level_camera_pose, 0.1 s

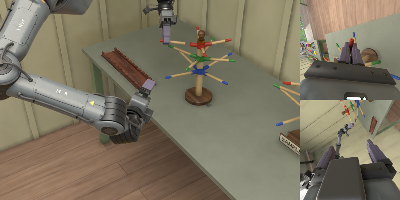R -38 746 1025, 25 18 95, -35 93 -9, 94. L 44 851 1577, 0 72 -70, -12 69 71, 10. Base. Camera 1156, -2 59 80, 100 3 0
R490686506525518595465593491094 L511713644500572430488569571010 B500500500

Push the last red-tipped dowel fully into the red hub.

L514713643500571430486569571000
